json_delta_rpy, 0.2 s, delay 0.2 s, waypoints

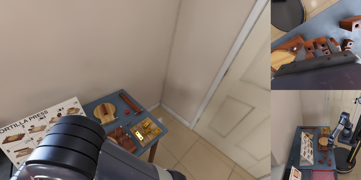R 213 448 906, -1 0 -100, -22 98 0, 69. Base. Camera 24 134 1566, 76 -20 -61, -25 -97 0

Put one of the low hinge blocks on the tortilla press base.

{"arm": {"position": {"x": 23.7, "y": -77.9, "z": 27.7}, "rotation": {"roll": 0.0, "pitch": -0.4, "yaw": 8.0}, "grip": 0.54}, "base": {"forward": -0.2, "left": 0.3, "turn_left": 0.0}}
